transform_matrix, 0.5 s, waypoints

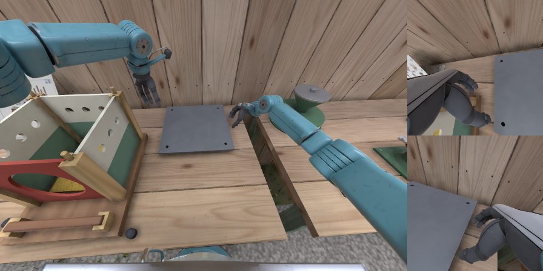R 680 -152 49, -4 47 -88, 100 -3 -5, 66, tips 15 6 124, 24 87 125, 6 87 125. L 608 201 210, -24 -23 -94, -64 -69 33, 66, tips 15 -6 124, 24 -87 126, 7 -88 125. Base. Head 0 48. Camera 140 0 532, 67 0 -74, 0 -100 0
right matrix: 0.049 0.998 -0.035 0.680 0.884 -0.027 0.466 -0.152 0.465 -0.054 -0.884 0.049; gripper: 0.066; thumb: 0.015 0.006 0.124; index: 0.024 0.087 0.125; middle: 0.006 0.087 0.125
left matrix: 0.732 -0.637 -0.241 0.608 -0.681 -0.694 -0.233 0.201 -0.019 0.335 -0.942 0.210; gripper: 0.066; thumb: 0.015 -0.006 0.124; index: 0.024 -0.087 0.126; middle: 0.007 -0.088 0.125
base: 0.000 0.000 0.000
head: 0.001 0.838

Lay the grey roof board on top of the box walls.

right index: 0.024 0.088 0.125; middle: 0.006 0.088 0.125
left matrix: 0.720 -0.666 -0.195 0.617 -0.693 -0.679 -0.241 0.205 0.028 0.309 -0.951 0.062; middle: 0.007 -0.088 0.126
